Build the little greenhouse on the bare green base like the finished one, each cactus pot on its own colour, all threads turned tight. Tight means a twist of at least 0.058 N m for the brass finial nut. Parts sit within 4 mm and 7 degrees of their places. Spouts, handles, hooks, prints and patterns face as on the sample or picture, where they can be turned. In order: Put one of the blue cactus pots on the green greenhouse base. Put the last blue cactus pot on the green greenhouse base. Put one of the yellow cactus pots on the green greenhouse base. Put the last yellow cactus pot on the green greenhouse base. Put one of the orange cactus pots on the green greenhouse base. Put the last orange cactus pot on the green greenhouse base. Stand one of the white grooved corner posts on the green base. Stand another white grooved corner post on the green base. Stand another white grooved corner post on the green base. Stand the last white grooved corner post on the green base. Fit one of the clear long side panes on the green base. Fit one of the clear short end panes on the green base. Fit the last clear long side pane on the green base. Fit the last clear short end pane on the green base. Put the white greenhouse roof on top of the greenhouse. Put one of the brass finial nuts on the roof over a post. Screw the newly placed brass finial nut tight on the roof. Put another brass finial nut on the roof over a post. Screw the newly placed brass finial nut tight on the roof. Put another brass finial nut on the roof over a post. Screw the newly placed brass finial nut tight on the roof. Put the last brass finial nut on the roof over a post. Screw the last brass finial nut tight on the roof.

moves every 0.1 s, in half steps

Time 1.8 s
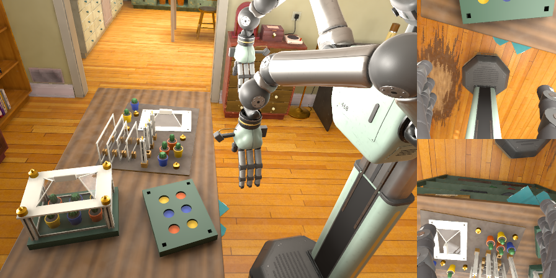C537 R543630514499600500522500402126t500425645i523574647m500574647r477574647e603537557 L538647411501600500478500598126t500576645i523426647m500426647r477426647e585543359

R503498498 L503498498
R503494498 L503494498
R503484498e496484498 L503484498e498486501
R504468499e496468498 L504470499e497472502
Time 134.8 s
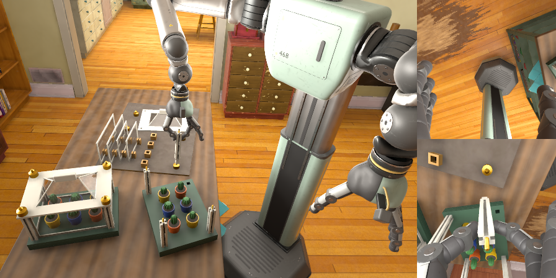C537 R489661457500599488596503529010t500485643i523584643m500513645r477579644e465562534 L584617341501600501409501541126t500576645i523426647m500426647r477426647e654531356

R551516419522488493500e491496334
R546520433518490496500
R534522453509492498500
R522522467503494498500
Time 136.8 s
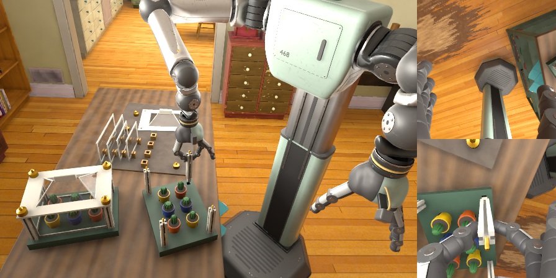C537 R498670442504600500593497536010t500485643i523584643m500513645r477579644e466566501 L584617341501600501409501541126t500576645i523426647m500426647r477426647e655531356

R500510503498500501500
R501510502
R502510503
R501510502
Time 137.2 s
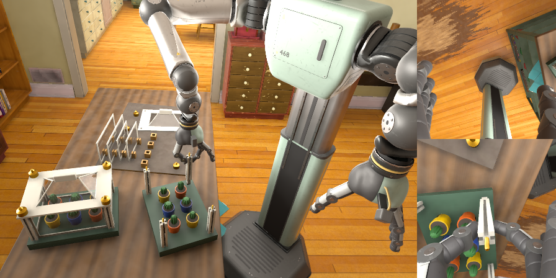C537 R498673442503600499593497536010t500485643i523584643m500513645r477579644e466567501 L584617341501600501409501541126t500576645i523426647m500426647r477426647e655531356

R501508502
R500506503
R501506504
hold
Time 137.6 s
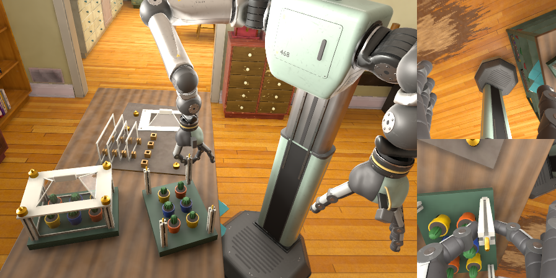C537 R498674442503600499593498536010t500485643i523584643m500513645r477579644e466568501 L585617341501600501409501541126t500576645i523426647m500426647r477426647e655531356

hold
hold
R500510503
R500518503
R501522504
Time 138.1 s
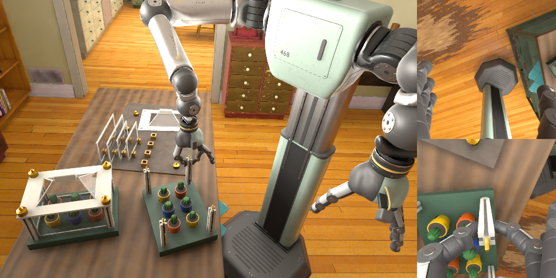C537 R498675442503600499593497536010t500485643i523584643m500513645r477579644e466569500 L585617341501600501409501541126t500576645i523426647m500426647r477426647e655531356

R499526506
R499526506
R499526506
R501524504
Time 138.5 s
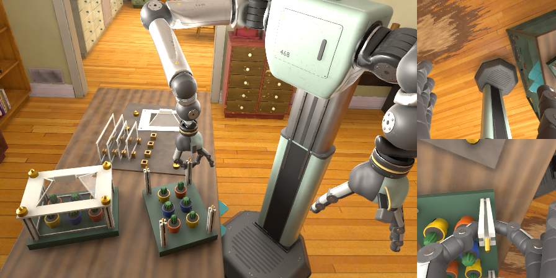C537 R498679442503600499593498536010t500485643i523584643m500513645r477579644e466571500 L585617341501600501409501541126t500576645i523426647m500426647r477426647e655530356

R501524504
R499524506
hold
hold
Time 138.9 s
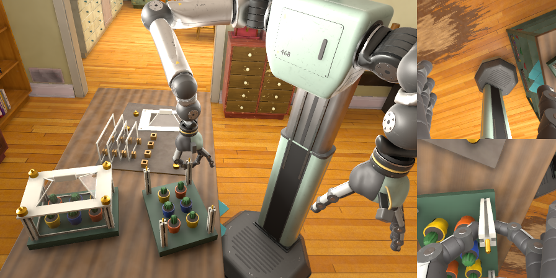C537 R498679442503600499593498536010t500486642i523584643m500513645r477579644e466572500 L585617341501600501409501541126t500576645i523426647m500426647r477426647e654530356

R499516506
R501508507499500498500
R499502506
R499500506498500501500
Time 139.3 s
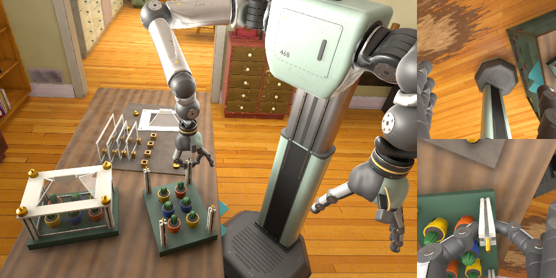C537 R498679442504600498593497536010t500486643i523584643m500513645r477579644e466571501 L584617341501600501409501541126t500576645i523426647m500426647r477426647e654531356

R501498504
Rt500524487i500504498m500461476
R501498504t500509496i500501499m500485494
Rt500500499i500499500m500499500
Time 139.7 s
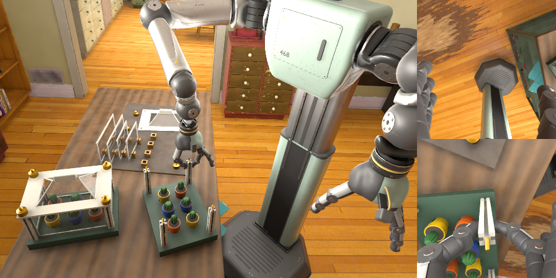C537 R498678442503600498593498536012t500484643i523585642m500514646r477579644e466571501 L584617341501600501409501541126t500576645i523426647m500426647r477426647e655531356

Rt500500499i500499501m500501500
Rt500500499
hold
Rt500497501i500502499m500503500r500504498
Rt500492501i500508495m500508500r500511494
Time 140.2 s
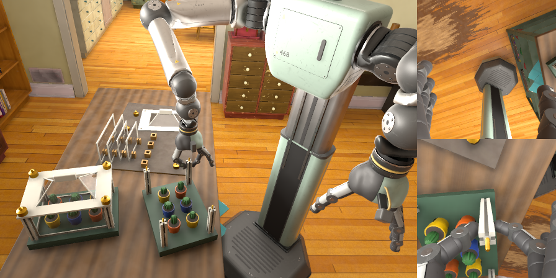C537 R498678442503600498593498536016t500483643i523585642m500516646r477579644e466571501 L584617341501600501409501541126t500576645i523426647m500426647r477426647e655531356

Rt500490502i500509494m500509500r500514492
Rt500493501i500512491m500506500r500513492
Rt500497501i500508493m500502501r500511493
R502498503i500505496r500509494
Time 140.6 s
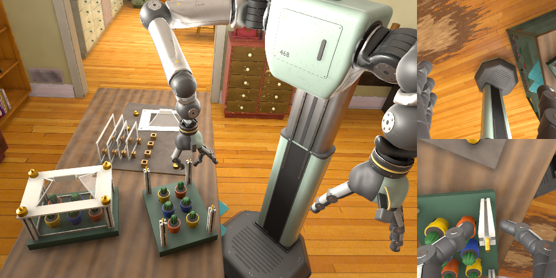C537 R498678442503600498593498536032t500475644i523596635m500524646r477595635e466571501 L584617341501600501409501541126t500576645i523426647m500426647r477426647e655531356

Ri500504497r500507494
hold
Ri500504496r500503497
Ri500504497r500502498
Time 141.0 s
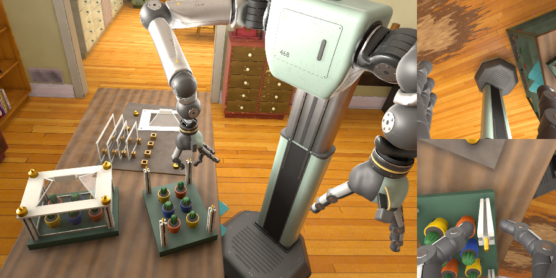C537 R498678442503600498593498536032t500474645i523600632m500524647r477599633e466571501 L584617341501600501409501541126t500576645i523426647m500426647r477426647e655531356

hold
Rr500504497
Rt500493503i500497503m500507502r500501500
Rt500476505i500488509m500522504r500491506
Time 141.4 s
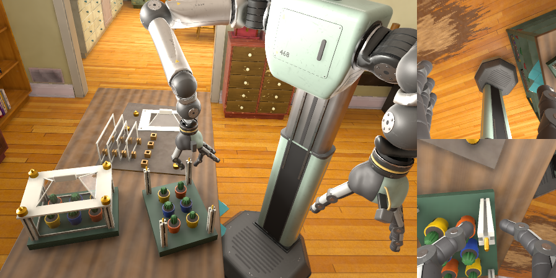C537 R498678442503600498593498536032t500474645i523602630m500524647r477600632e466571501 L584617341501600501409501541126t500576645i523426647m500426647r477426647e655531356

Rt500460503i500478514m500539502r500482512
Rt500461499i500478513m500540498r500478513
Rt500469495i500483508r500486506
Rt500482495i500491504m500515496
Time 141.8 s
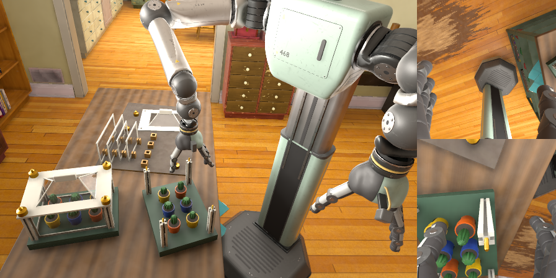C537 R498678442503600498593498536116t500434648i523579645m500567649r477576648e466571501 L584617341501600501409501541126t500576645i523426647m500426647r477426647e655531356

Rt500490497r500499499
Rr500500499
R500496503t500500499i500497501m500499500r500498500
R500482503t500505500i500494501m500495500r500495500e498484501
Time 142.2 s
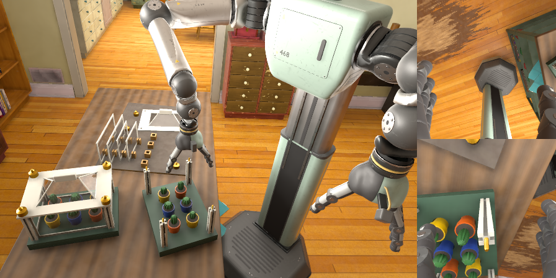C537 R498678442503600498593498536126t500425645i523574646m500573647r477573647e466571501 L584617341501600501409501541126t500576645i523426647m500426647r477426647e655531356

R498464504t500508500i500491501m500492500r500492500e498476504
R489448511502502499500t500510500i500489500m500490500r500490500e495468517
R475444523502506499500t500510499i500490499m500490499r500490499e495462532
R448458541503508498500t500508499i500490499m500489499r500490499
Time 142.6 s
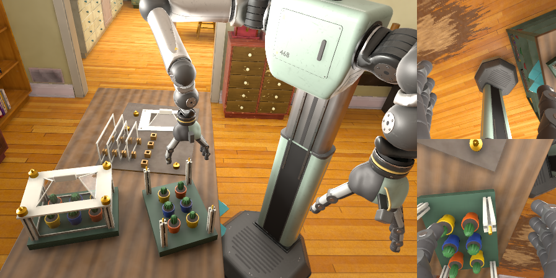C537 R496670444503600498594497535111t500435646i523563647m500563647r477563647e465564506 L584617341501600501409501541126t500576645i523426647m500426647r477426647e655531356

R426480558506510498500t500506500i500491500m500490500r500490500
R414494565508512497500t500506500i500490500m500490500r500489500
R414498565508512497500t500506500i500489500m500489500r500489500
R418500564506512498500t500508500i500488500m500488500r500488500
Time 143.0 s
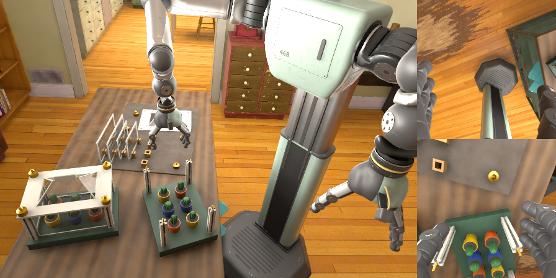C537 R480666455506600502596494527091t500442645i523551647m500550647r477550647e464562520 L584617341501600501409501541126t500576645i523426647m500426647r477426647e655530356

R417500566506512498500t500509500i500489500m500488500r500489500
R417500563506512498500t500509500i500489500m500488500r500488500e504496538
R417500563506512498500t500509500i500488500m500488500r500488500e504490528
R415500564508512497500t500510499i500488500m500488500r500488500e502494522
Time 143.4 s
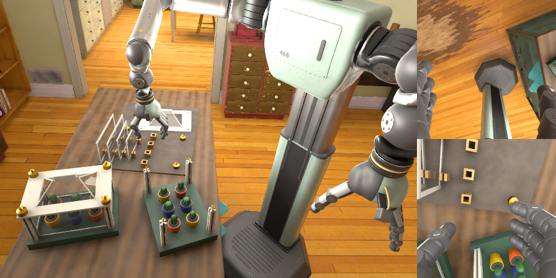C537 R462666469508600506598491518068t500451645i523538647m500536647r477537647e465561531 L584617341501600501409501541126t500576645i523426647m500426647r477426647e655531356

R415502564508512497500t500510500i500488500m500488500r500488500
R418506564508512497500t500510500i500488500m500488500r500488500
R417504563506512498500t500510500i500488500m500488500r500488500
R419504562506512498500t500511500i500493500m500495500r500495500
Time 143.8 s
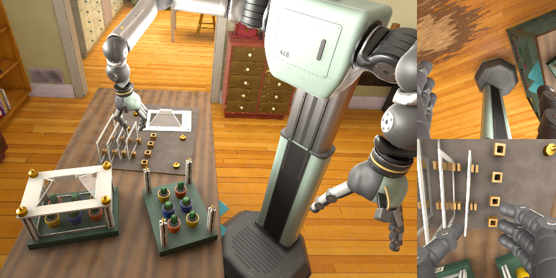C537 R441667484512599510599487508040t500463645i523522647m500520647r477521647e465562533 L584617341501600501409501541126t500576645i523426647m500426647r477426647e655531356

R417504563506512498500t500512500i500495500m500495500r500495500
R419506562506512498500t500513500i500496500m500497500r500496500
R423508561506510498500t500513500
R431508554506510498500t500504499i500497499m500497499r500498499
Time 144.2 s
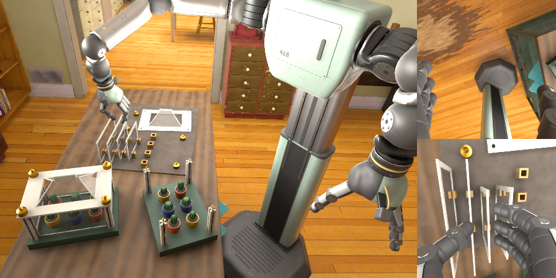C537 R423669498516598513599484499022t500477645i523516647m500516647r477516647e464565527 L584617342501600501409501541126t500576645i523426647m500426647r477426647e655531356

R440508547505510496500t500514494i500491497m500492497r500491497
R451510538503508498500t500503500i500499500m500499500r500499500
R464510528503506500500t500502500i500500501e504540431
R480510516t500510497i500496499m500496499r500496499
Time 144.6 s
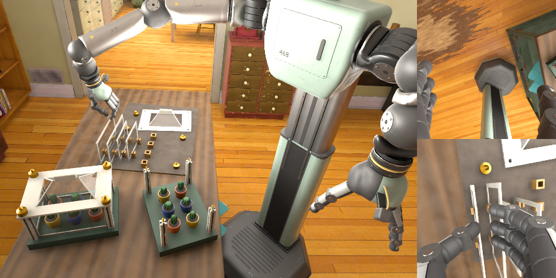C537 R412672507520597515598481492012t500483644i523513646m500513646r477513646e464573513 L584617341501600501409501541126t500576645i523426647m500426647r477426647e655531356

R493510508t500499501i500502500m500502500r500502500
Rt500499502m500502501r500502501
R502502503i500504501m500504501
Rt500498501r500502501
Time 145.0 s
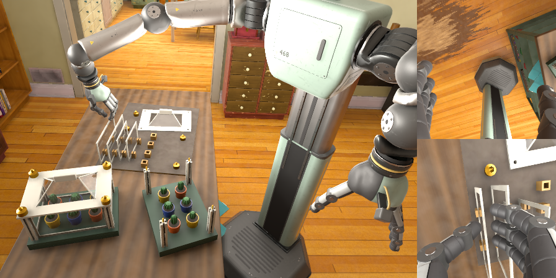C537 R410674507520597515598481492012t500484645i523514646m500514646r477514647e465575511 L584617342501600501409501541126t500576645i523426647m500426647r477426647e655531356

hold
R506498501
hold
R507502502
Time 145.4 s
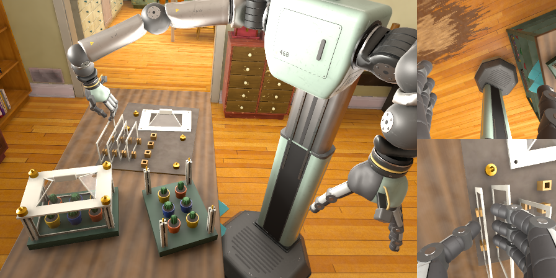C537 R410674507520597515598481492014t500483645i523514646m500515646r477514647e465575511 L584617341501600501409501541126t500576645i523426647m500426647r477426647e655531356

R510514503
R510524503
R507530502
R504528499
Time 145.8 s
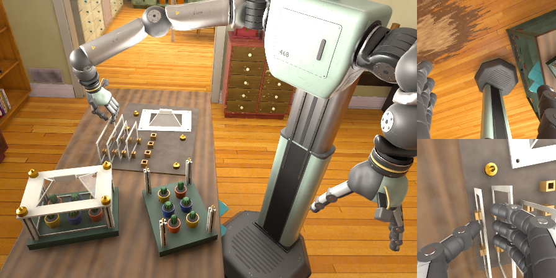C537 R411679507520597515598481492014t500483645i523514646m500515646r477514647e466579510 L584617342501600501409501541126t500576645i523426647m500426647r477426647e655531356

R504520499
R504510502
hold
hold
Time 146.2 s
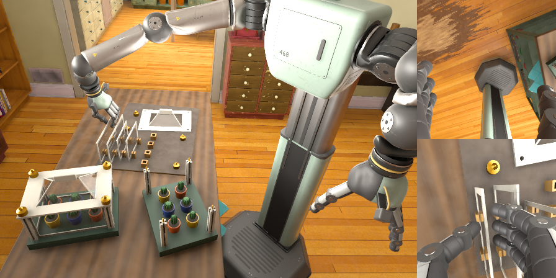C537 R411682507520597515598481492014t500483645i523514646m500515646r477514647e466582508 L584617341501600501409501541126t500576645i523426647m500426647r477426647e655531356

Rt500502500i500499500m500499500r500498500
Rt500505500i500496500m500496500r500495500
Rr500495500
Rt500505500i500495500m500496500r500494500
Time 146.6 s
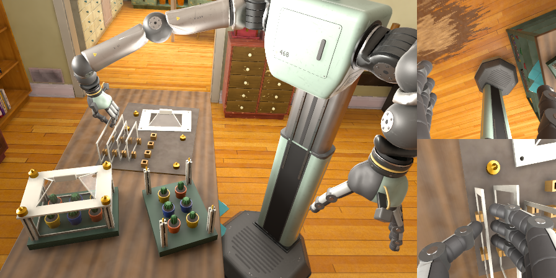C537 R411682507520597515598481492009t500486645i523512646m500513646r477512647e466582508 L584617342501600501409501541126t500576645i523426647m500426647r477426647e655531356

Rt500505500i500495500m500495500r500494500
Rt500505500i500495500r500495500
Rt500501500i500495500m500495500r500499499
Rt500501499i500499500m500499500r500498499
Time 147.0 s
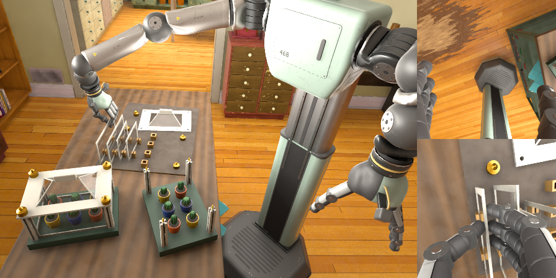C537 R411682507520597515598482492001t500489646i523507647m500507647r477507647e466582508 L584617341501600501409501541126t500576645i523426647m500426647r477426647e655531356

Rt500508496i500497498m500497498r500494497
Rt500516492i500494496m500495497r500491496
Rt500520490i500491495m500492496r500489495
Rt500518491i500491496
hold
R508496501
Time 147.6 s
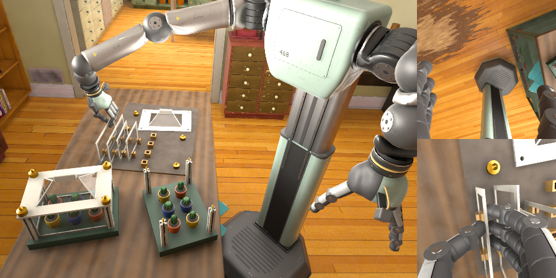C537 R411682507520597515598481492000t500491644i523507646m500507646r477506646e466582508 L584617341501600501409501541126t500576645i523426647m500426647r477426647e655531356

R510496500
hold
hold
R506494501
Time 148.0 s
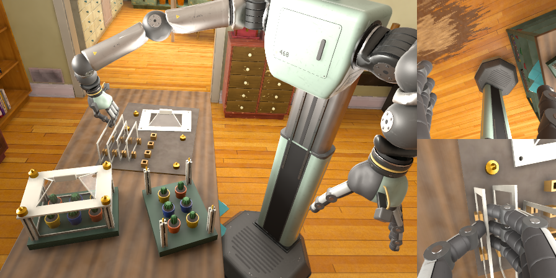C537 R411682507519597515598482492000t500491644i523507646m500507646r477506647e466581509 L584617342501600501409501541126t500576645i523426647m500426647r477426647e655531356

R507478502
R507456502
R507428505
R508406501
